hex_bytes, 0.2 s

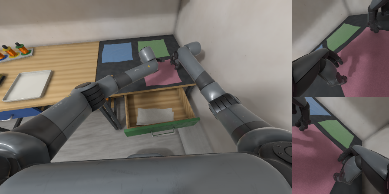R 210 556 634, 0 100 0, -24 0 97, 40, tips 17 19 123, 26 75 125, 6 75 125, -13 40 66. L 13 556 598, -1 100 0, 8 1 -100, 40, tips 17 -19 124, 26 -75 125, 6 -75 124, -13 -40 67. Base. Head -3 57. Camera 1389, 0 84 54, 100 0 0

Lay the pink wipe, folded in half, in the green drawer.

80C8058488008008009588008008008008008008008008008008008007E880B83C800800800975800800800800800800800800800800800800800800800800800
